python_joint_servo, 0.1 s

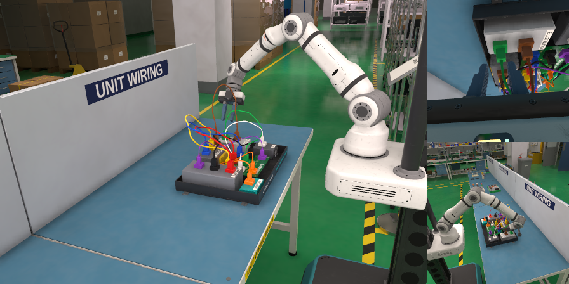R joints 22 43 86 -145 -70 50, 630 -96 145, 0 58 -81, -100 -1 0, 30. Torso joints 495. Base. Camera 64 1320 636, 38 -85 -37, -92 -40 -4
arm.servo_j([0.377, 0.757, 1.494, -2.527, -1.220, 0.871])
arm.gripper.move(0.030)
torso.move(0.495)
base.move(0.000, 0.000, 0.000)

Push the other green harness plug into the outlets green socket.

arm.servo_j([0.398, 0.754, 1.332, -2.598, -1.340, 0.960])
arm.gripper.move(0.059)
